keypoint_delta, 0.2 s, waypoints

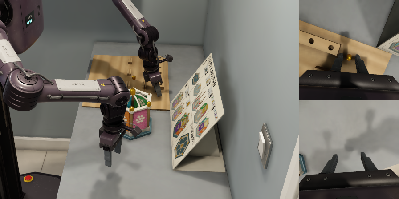R -81 1028 1147, -1 100 0, -37 0 -93, 64. L 85 1099 1674, 25 97 7, 25 0 -97, 34. Base. Camera 1123, 2 57 82, 100 -4 0

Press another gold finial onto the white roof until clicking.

R500500500500500500500500500 L500500500492499533508499467
